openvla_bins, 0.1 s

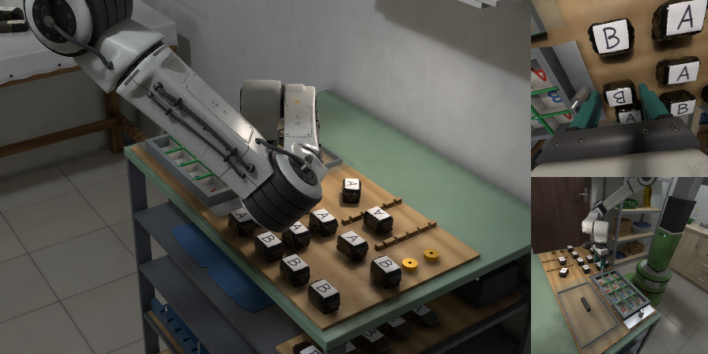R -11 54 1504, -1 86 52, 52 45 -73, 66. Base. Camera 871, 1 -86 -52

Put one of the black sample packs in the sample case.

128 128 128 128 128 128 140 128 128 128
